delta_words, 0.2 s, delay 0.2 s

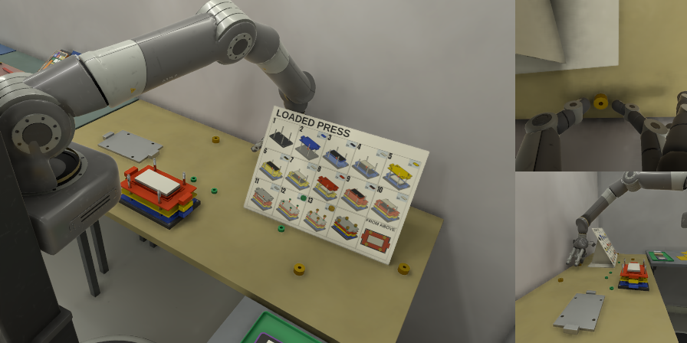R 162 762 1129, 6 99 13, -82 -3 57, 37, tips 0 -32 175, 30 124 157, 0 29 178, -30 123 158. Base. Camera 794, 4 58 81, 100 -7 0

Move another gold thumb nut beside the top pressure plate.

R down 9 tipaway 0 open 1t500500500i500501499m500500500r500502498 B500500500
